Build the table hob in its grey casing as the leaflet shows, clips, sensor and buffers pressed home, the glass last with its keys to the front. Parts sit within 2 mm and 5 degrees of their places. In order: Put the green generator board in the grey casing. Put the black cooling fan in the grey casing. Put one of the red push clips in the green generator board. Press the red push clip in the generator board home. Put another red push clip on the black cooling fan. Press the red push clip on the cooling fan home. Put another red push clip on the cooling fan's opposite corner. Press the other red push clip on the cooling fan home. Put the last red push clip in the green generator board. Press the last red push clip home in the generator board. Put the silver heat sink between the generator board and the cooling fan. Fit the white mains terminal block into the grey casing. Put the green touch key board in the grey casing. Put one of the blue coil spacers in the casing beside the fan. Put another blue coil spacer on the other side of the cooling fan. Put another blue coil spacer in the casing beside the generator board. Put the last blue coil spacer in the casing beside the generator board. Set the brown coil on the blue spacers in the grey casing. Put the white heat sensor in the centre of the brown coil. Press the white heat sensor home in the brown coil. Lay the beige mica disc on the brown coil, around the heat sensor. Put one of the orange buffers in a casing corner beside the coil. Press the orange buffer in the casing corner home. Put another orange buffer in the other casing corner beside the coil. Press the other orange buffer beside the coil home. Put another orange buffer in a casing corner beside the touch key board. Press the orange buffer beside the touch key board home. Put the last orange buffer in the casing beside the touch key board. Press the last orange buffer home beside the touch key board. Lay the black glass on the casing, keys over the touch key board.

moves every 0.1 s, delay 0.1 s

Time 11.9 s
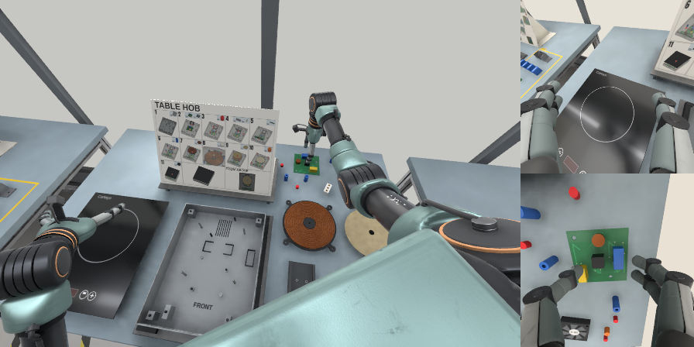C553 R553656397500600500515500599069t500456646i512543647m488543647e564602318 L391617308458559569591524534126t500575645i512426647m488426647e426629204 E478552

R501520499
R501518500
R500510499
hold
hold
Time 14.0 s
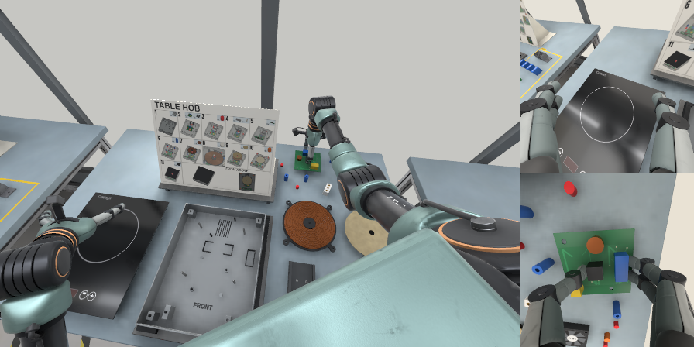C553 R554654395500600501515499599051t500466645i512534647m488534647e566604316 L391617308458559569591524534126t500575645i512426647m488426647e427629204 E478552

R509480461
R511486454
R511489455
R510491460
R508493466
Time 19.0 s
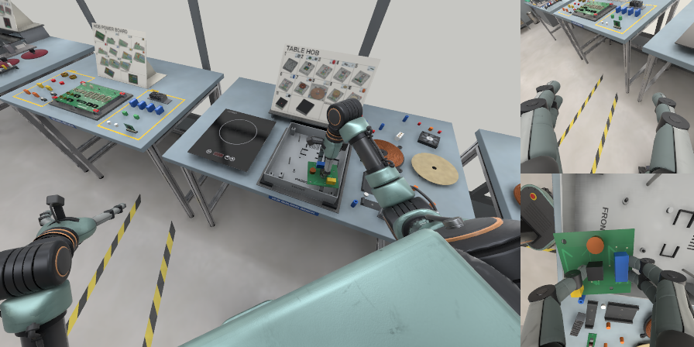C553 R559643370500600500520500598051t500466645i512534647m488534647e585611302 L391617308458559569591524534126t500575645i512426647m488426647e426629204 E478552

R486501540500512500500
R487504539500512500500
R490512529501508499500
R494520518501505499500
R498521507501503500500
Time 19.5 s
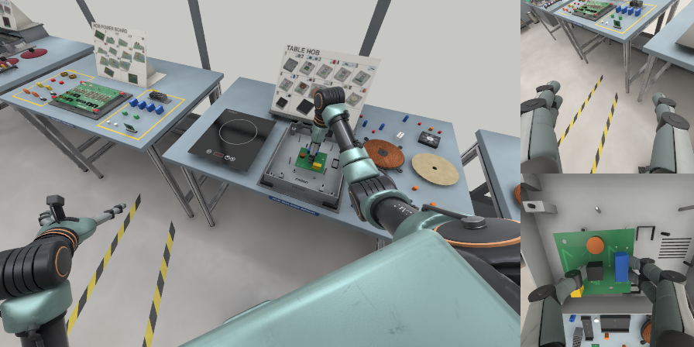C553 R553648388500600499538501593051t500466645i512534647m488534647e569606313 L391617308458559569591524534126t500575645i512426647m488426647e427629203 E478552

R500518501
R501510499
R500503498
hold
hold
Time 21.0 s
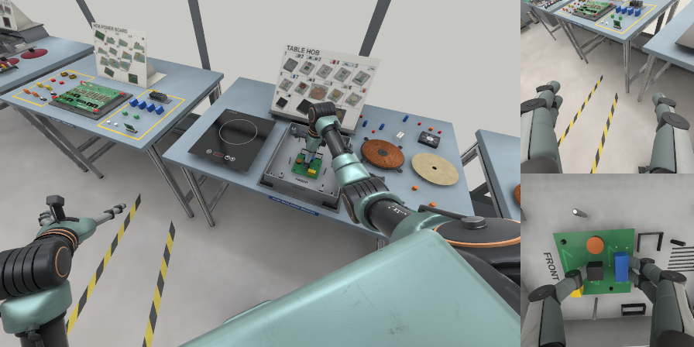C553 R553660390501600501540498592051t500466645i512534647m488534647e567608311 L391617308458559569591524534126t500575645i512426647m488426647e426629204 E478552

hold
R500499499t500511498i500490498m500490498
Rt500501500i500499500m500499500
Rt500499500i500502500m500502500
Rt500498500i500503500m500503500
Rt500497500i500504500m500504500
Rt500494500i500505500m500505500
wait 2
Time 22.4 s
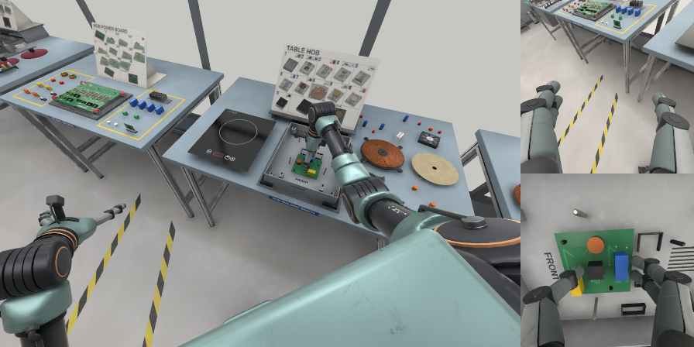C553 R553657390501600501540498592066t500458645i512541647m488541647e567608312 L391617308458559569591524534126t500575645i512426647m488426647e426629204 E478552

R500470499
R500471498
R500476498499500501500
R500485499
R500493500
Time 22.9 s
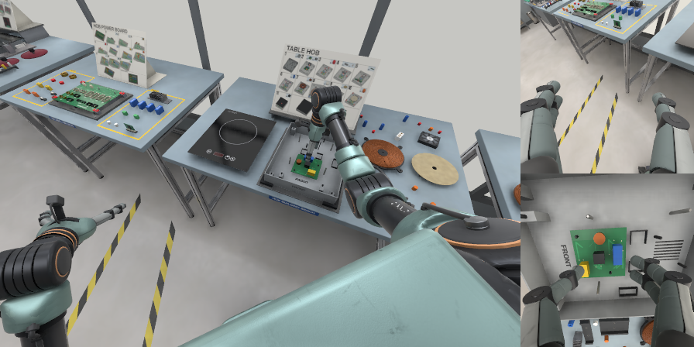C553 R553645390500600501540499592066t500458645i512541647m488541647e569605314 L391617308458559569591524534126t500575645i512426647m488426647e427629204 E478552

R500498499
hold
hold
B502498499
B506494494
B513487487
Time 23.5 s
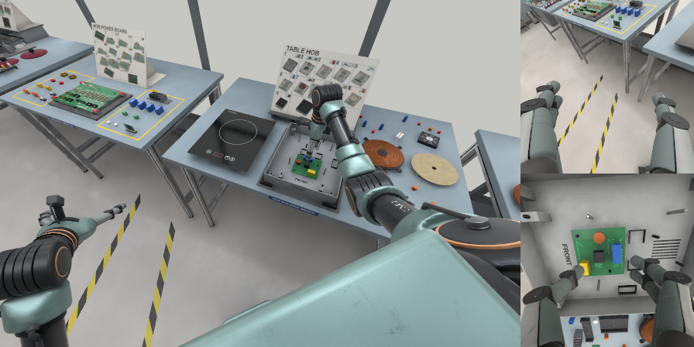C552 R553644391500600501540499592066t500458645i512541647m488541647e569605315 L391617309458559569591524534126t500575645i512426647m488426647e427629205 E478552

B520480480
B526474474
B532468468
B537463463
R502499499 B541458459
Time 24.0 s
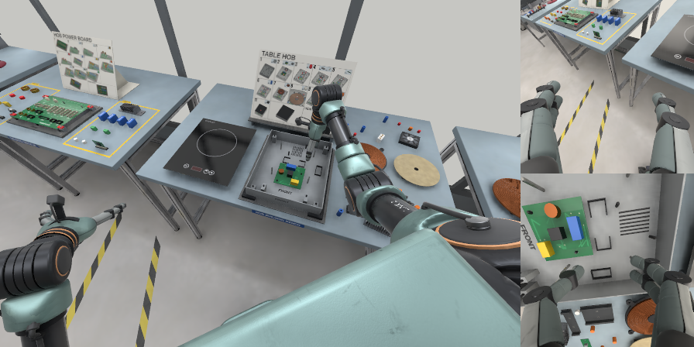C553 R553644391500600501540499592066t500458645i512541647m488541647e569605315 L391618309458559569591524534126t500575645i512426647m488426647e427629205 E478552

B543455456
B545453454
B547451452
B547450451
B547450451
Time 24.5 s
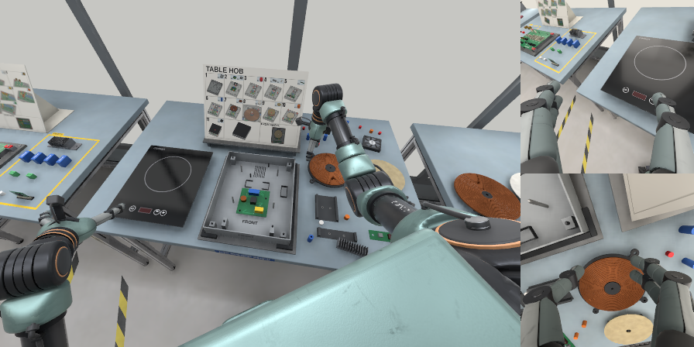C553 R553644390500600501540499592066t500458645i512541647m488541647e569605314 L391617308458559569591524534126t500575645i512426647m488426647e427629204 E478552

B546452453
B543456457
B541458458
B536463463
B531468468
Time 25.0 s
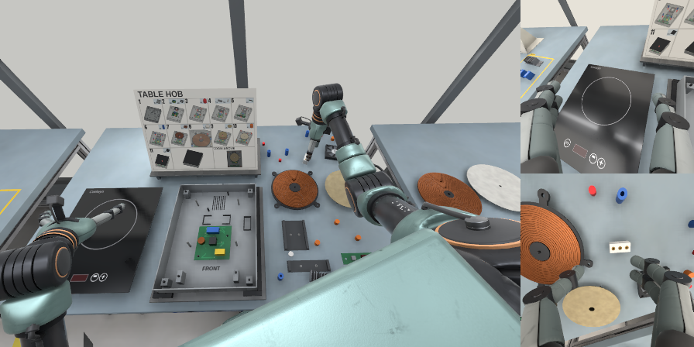C553 R553645390500600500540500592066t500458645i512541647m488541647e569605313 L391617308458559569591524534126t500575645i512426647m488426647e426629203 E478552

B525474474
B519481481
B513488487
B506495494
hold
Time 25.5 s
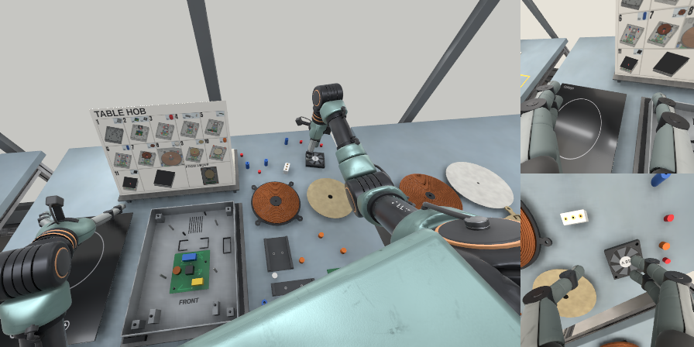C553 R553645389500600500540500592066t500458645i512541647m488541647e568605313 L391617307458559569591524534126t500575645i512426647m488426647e425629202 E478552

hold
hold
hold
hold
R508505506500494500500t500493500i500507500m500507500
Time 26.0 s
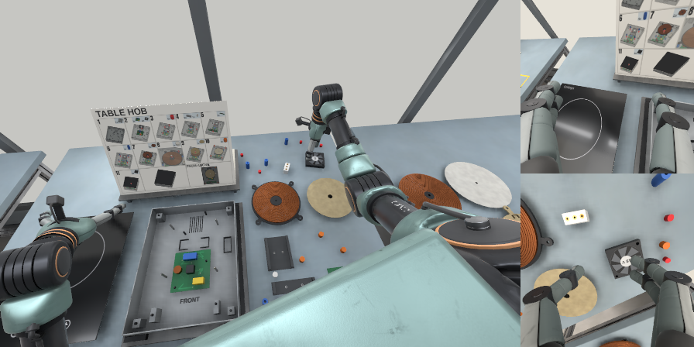C553 R553644390500600501540499592066t500458645i512541647m488541647e569605314 L391617308458559569591524534126t500575645i512426647m488426647e426629204 E478552

R515510511500487500500t500487500i500513500m500513500
R520515514500484500500
R520518515500484500500
R514519510500489500500
R507518505500494500500
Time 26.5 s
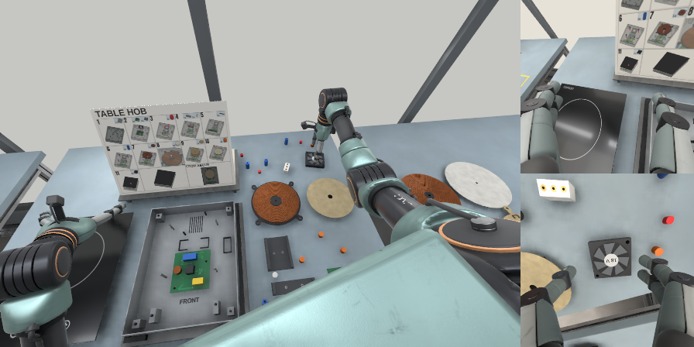C553 R562653397499600499516501599090t500445645i512553647m488553647e569600318 L391617308458559569591524534126t500575645i512426647m488426647e426629204 E478552

R503511501i500501500m500501500
hold
hold
hold
R500507499
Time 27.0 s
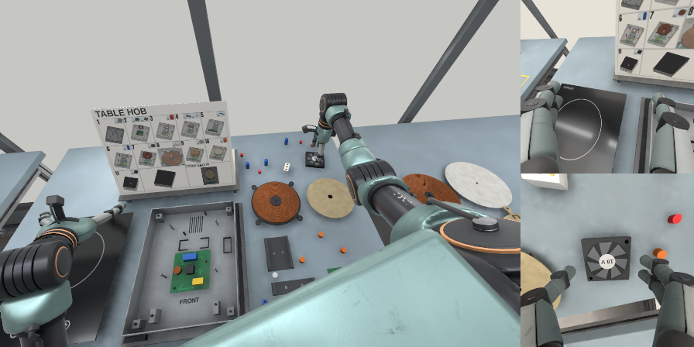C553 R563656398500600499514501599091t500445645i512554647m488554647e569600319 L391617308458559569591524534126t500575645i512426647m488426647e426629204 E478552

R500515499501500499500
R499518498
R500516498
R500509499
hold
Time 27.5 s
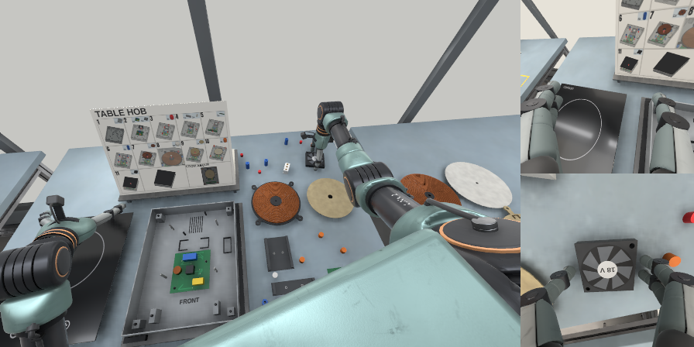C553 R563665398500600500514500599091t500445645i512554647m488554647e567601318 L391617308458559569591524534126t500575645i512426647m488426647e426629204 E478552

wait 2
Rt500506500i500495500m500496500
hold
Rt500505500m500495500
Ri500495500m500495500
Rt500501500i500495500m500495500
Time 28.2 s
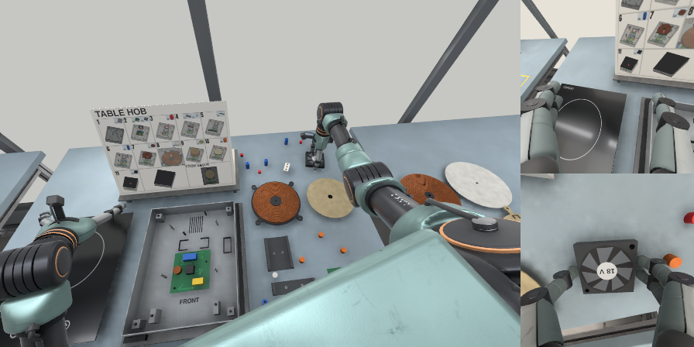C553 R563665398500600500514500599081t500450645i512549647m488549647e567601318 L391617308458559569591524534126t500575645i512426647m488426647e426629204 E478552

Rt500501500i500495500m500495500
Rt500503500i500495500m500495500
Rt500499500i500500499m500495500
Rt500503500i500497500m500498500
Rt500513500i500491500m500492500
Rt500523498i500484499m500486499
Rt500524497i500483498m500483498
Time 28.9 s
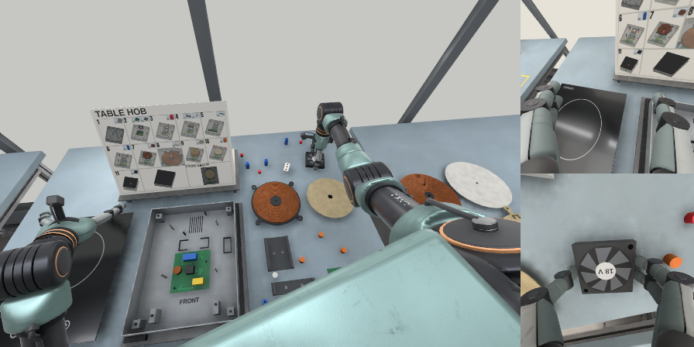C553 R563665398500600500514500599076t500452645i512544647m488544647e567601318 L391617308458559569591524534126t500575645i512426647m488426647e426629204 E478552

R500492499t500525497i500481498m500481498
R500481498i500480498m500480498
R500469499
R501461499 L500499498
R500461499
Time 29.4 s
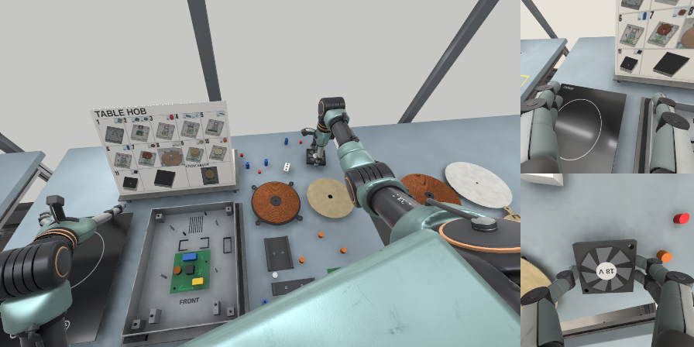C553 R563655398501600500514499599074t500453645i512544647m488544647e569600318 L391617308458559569591524534126t500575645i512426647m488426647e426629204 E478552

R499468498
R500478498
hold
hold
R500499499
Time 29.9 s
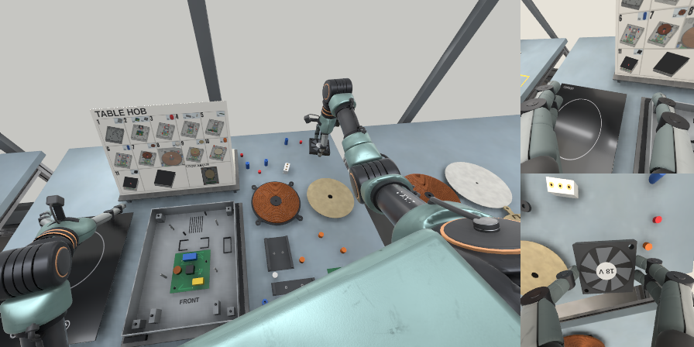C553 R563644398500600500514500599074t500453645i512544647m488544647e571599319 L391617308458559569591524534126t500575645i512426647m488426647e426629204 E478552

hold
B498503502
B491510508
B482519516
B473528525
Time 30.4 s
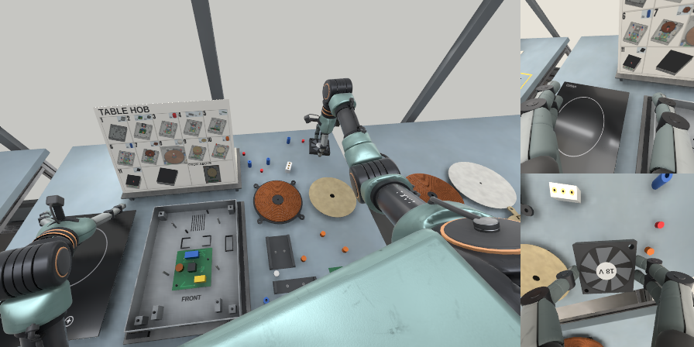C553 R562645397500600500514500599074t500453645i512544647m488544647e569598317 L391617307458559569591525534126t500575645i512426647m488426647e425629201 E478552

B466536531
B460542536
B457544539
B457543539
B459542538
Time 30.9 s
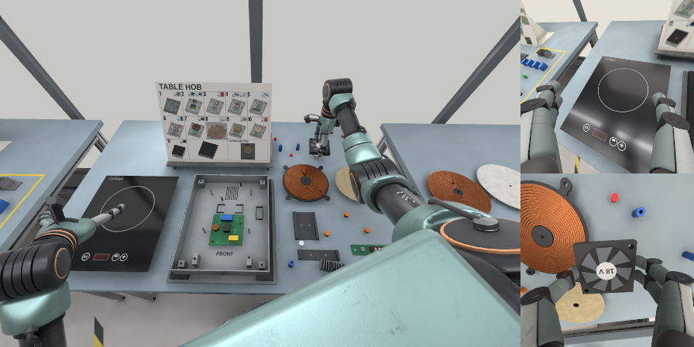C553 R563644398501600500514500599074t500453645i512544647m488544647e571599319 L391617308458559569591524534126t500575645i512426647m488426647e427629203 E478552

B465537533
B471531527
B479522519
B488512511
hold
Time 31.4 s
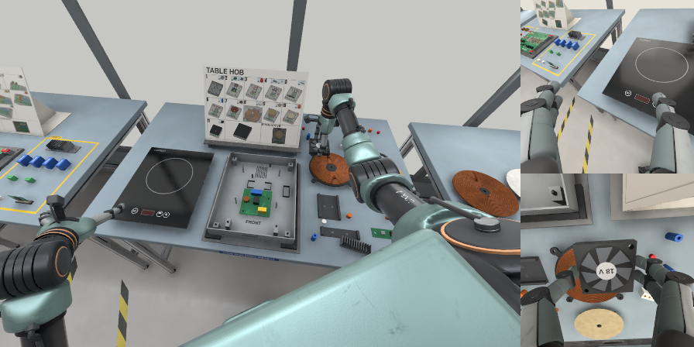C552 R563643399501600501514499599074t500453645i512544647m488544647e571599321 L391618309459559570591524534126t500575645i512426647m488426647e428629206 E478552

hold
hold
hold
hold
hold
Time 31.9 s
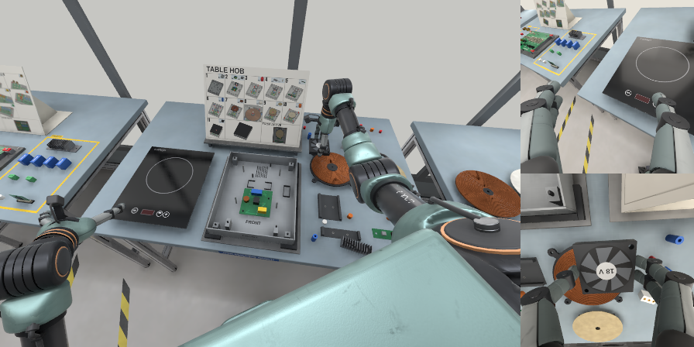C553 R563644398500600500514500599074t500453645i512544647m488544647e571599319 L391617308458559569591524534126t500575645i512426647m488426647e426629203 E478552

hold
hold
hold
hold
R491498492500492500500
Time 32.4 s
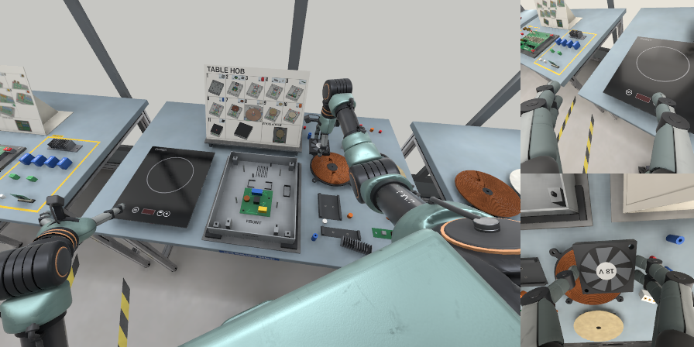C553 R563644398500600500514500599074t500453645i512544647m488544647e570599319 L391617308458559569591524534126t500575645i512426647m488426647e426629203 E478552

R481498485500484500500
R471499478500476500500
R465498475500470500500
R461499474500468500500
R459499476500467500500
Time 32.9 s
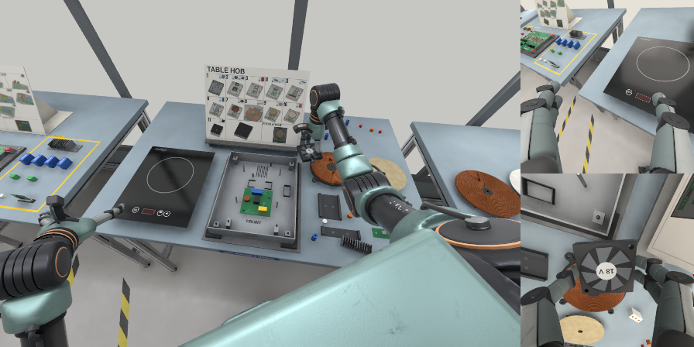C553 R547644387500600501468499595074t500453645i512544647m488544647e565608312 L391617308458559569591524534126t500575645i512426647m488426647e426629204 E478552

R458499480500466500500
R457499485501466501500
R455498490501466500500
R453499493500465500500
R452499497499466500500
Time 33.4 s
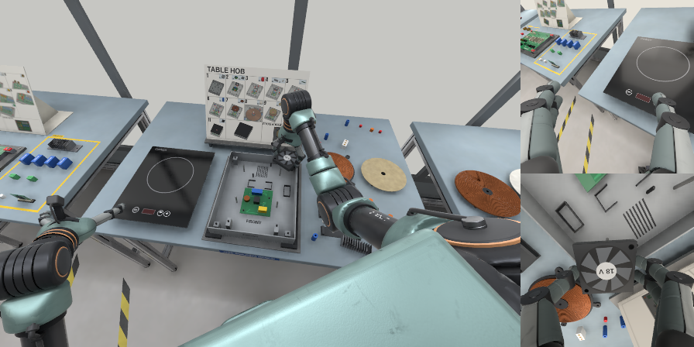C553 R523644380500600502417499556074t500453645i512544647m488544647e548612308 L391617308458559569591524534126t500575645i512426647m488426647e427629204 E478552

R452501500498467499500
R460508501499472499500
R470516500500478500500
R485520499500488500500
R496519499
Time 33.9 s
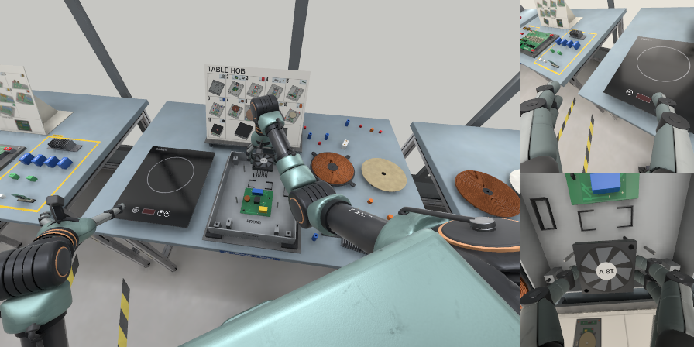C553 R505650381501600499401501514074t500453645i512544647m488544647e534608309 L391617308458559569591524534126t500575645i512426647m488426647e427629204 E478552

R501512499501500501500
R502504499501500501500
hold
hold
R500501499
R500504500501500501500
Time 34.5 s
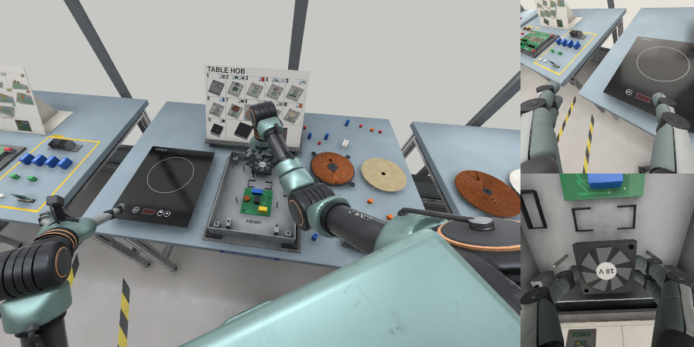C553 R504654381500600500401500514074t500453645i512544647m488544647e534609308 L391617308458559569591524534126t500575645i512426647m488426647e427629204 E478552

R500505500
R501504499
R501504498
R501505499
R500506499
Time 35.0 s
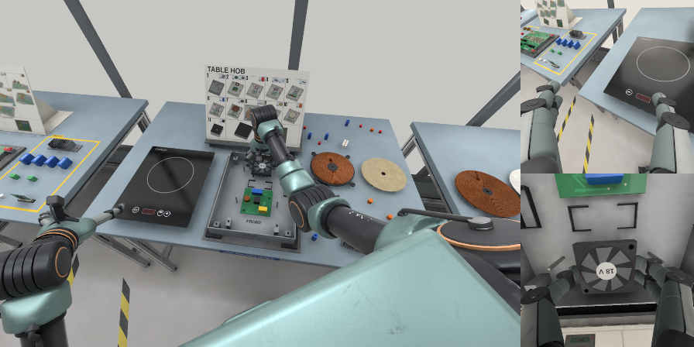C553 R504657381499600501401499514074t500453645i512544647m488544647e534610307 L391617308458559569591524534126t500575645i512426647m488426647e427629204 E478552

R500508499
R500509499
R501508499
R501504499
hold
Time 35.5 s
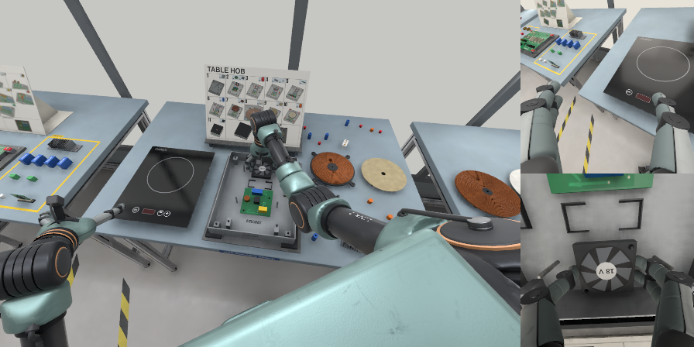C553 R504662381499600501401499514074t500453645i512544647m488544647e535610307 L391617308458559569591524534126t500575645i512426647m488426647e427629204 E478552

hold
Rt500518499i500485499m500485499
Rt500506500i500495500m500495500
Rt500499500i500501500m500501500
Rt500498500i500502500m500502500
Rt500497500i500503500m500503500
Rt500496500i500504500m500504500
Ri500505500m500505500
Rt500499500
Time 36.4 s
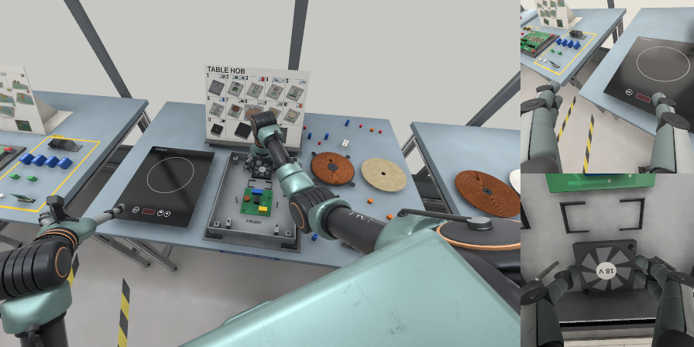C553 R504662381499600501401499514083t500448645i512548647m488548647e535610307 L391617308458559569591524534126t500575645i512426647m488426647e427629204 E478552

hold
hold
R500497499
R500488499
R501478499
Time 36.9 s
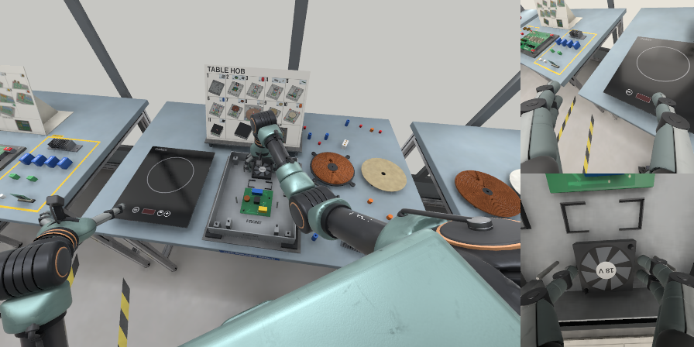C553 R504660381499600501401499514086t500448645i512551647m488551647e535610307 L391617308458559569591524534126t500575645i512426647m488426647e427629204 E478552

R503467500
R508461501
R524469505
R540482509
R549492511499500499500
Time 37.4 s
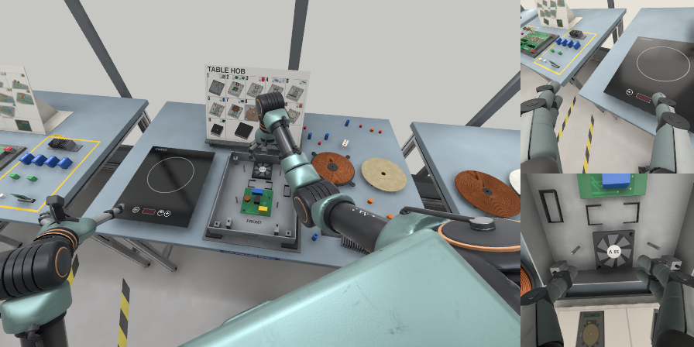C553 R514645383499600501401499514086t500448645i512551647m488551647e541608311 L391617308458559569591524534126t500575645i512426647m488426647e427629204 E478552

R551497512
R551500511
R549499511
R545499510
R538499508
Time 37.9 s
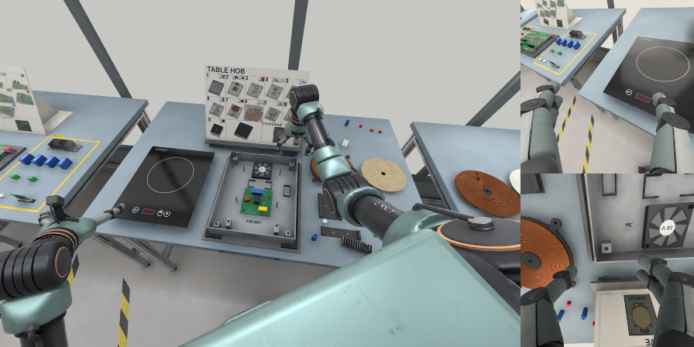C553 R539644390500600500401500514086t500448645i512551647m488551647e559606315 L391617308458559569591524534126t500575645i512426647m488426647e426629204 E478552

R531499506
R522499504
R512499502
hold
hold
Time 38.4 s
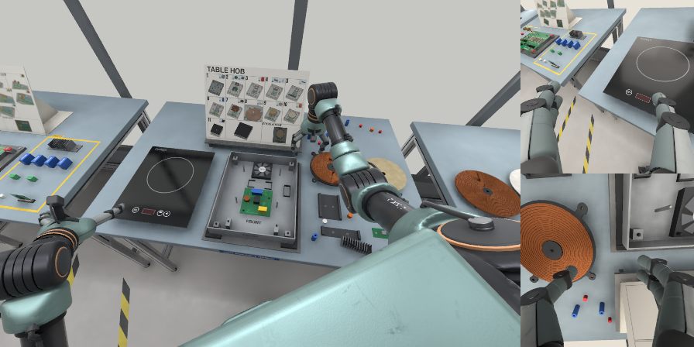C553 R550644392500600500401500514086t500448645i512551647m488551647e565604316 L391617308458559569591524534126t500575645i512426647m488426647e426629204 E478552

hold
hold
B501498499
B505492496
B511482492
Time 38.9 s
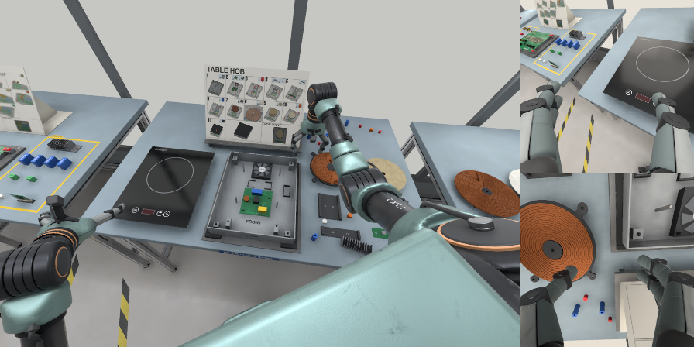C552 R550644392500600501401500514086t500448645i512551647m488551647e566604317 L391617309458559569591524534126t500575645i512426647m488426647e427629205 E478552

B517473487
B522464483
B526457479
B529450476
B531447474
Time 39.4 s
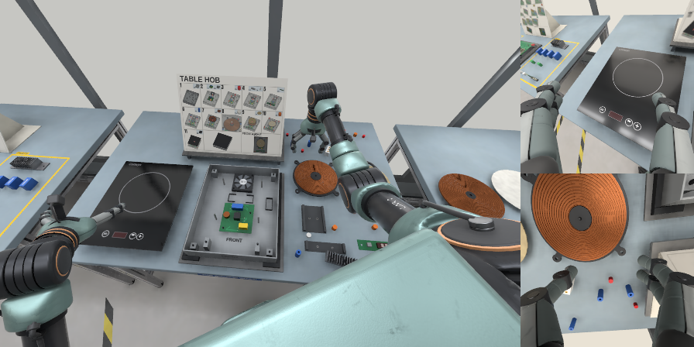C553 R550644392500600500401500514086t500448645i512551647m488551647e565604316 L391617308458559569591524534126t500575645i512426647m488426647e427629204 E478552

B534443472
B535442472
B534442472
B533444473
B530449475
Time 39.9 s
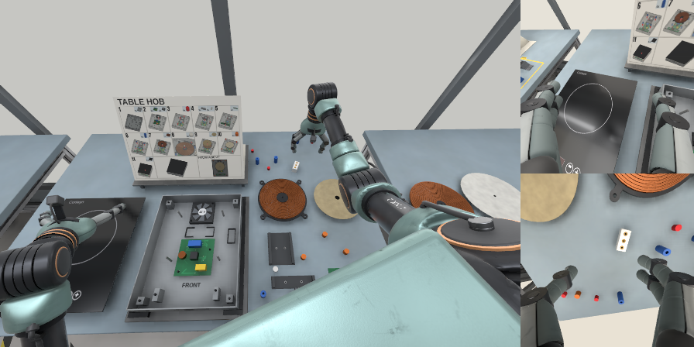C553 R549645392500600500401500514086t500448645i512551647m488551647e565604315 L391617308458559569591524534126t500575645i512426647m488426647e426629203 E478552

B528454477
B524459480
B520467484
R499498498 B515476488
B509485492
